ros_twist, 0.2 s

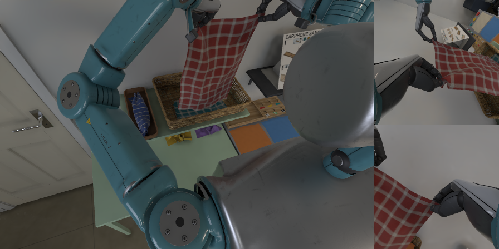R 485 -175 832, 56 24 -79, 82 0 58, 0, tips 15 42 123, 21 56 125, 5 53 124. L 486 40 832, 58 0 -82, -25 95 -18, 0, tips 16 -44 123, 22 -58 125, 4 -54 124. Base. Camera -12 260 1095, 53 -24 -81, -33 -94 6

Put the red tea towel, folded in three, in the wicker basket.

right_twist: {linear: {x: -0.021, y: -0.002, z: -0.086}, angular: {x: 0.00, y: 0.11, z: 0.00}}
right_gripper: {position: 0.000}
right_thumb: {thumb_x: 0.000, thumb_y: 0.000, thumb_z: 0.000}
right_index: {index_x: 0.000, index_y: 0.000, index_z: 0.000}
right_middle: {middle_x: 0.000, middle_y: 0.000, middle_z: 0.000}
left_twist: {linear: {x: -0.012, y: -0.002, z: -0.086}, angular: {x: 0.00, y: 0.11, z: 0.00}}
left_gripper: {position: 0.000}
left_thumb: {thumb_x: 0.000, thumb_y: 0.000, thumb_z: 0.000}
left_index: {index_x: 0.000, index_y: 0.000, index_z: 0.000}
left_middle: {middle_x: 0.000, middle_y: 0.000, middle_z: 0.000}
cmd_vel: {linear: {x: 0.000, y: 0.000}, angular: {z: 0.00}}
